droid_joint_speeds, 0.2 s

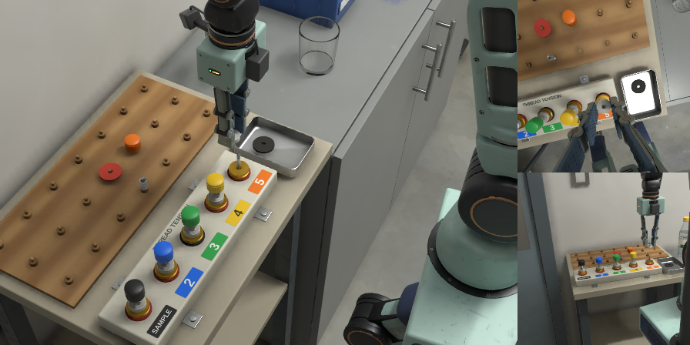R joints 2 10 -7 115 1 55 -3, 432 -62 124, 2 0 -100, -12 -99 0, 24. Torso joints 309. Camera 115 690 961, 22 -62 -76, -94 -35 1

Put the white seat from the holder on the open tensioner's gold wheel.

[-0.03, -0.08, 0.02, 0.27, -0.01, -0.20, 0.05, 0.87, 0.000]
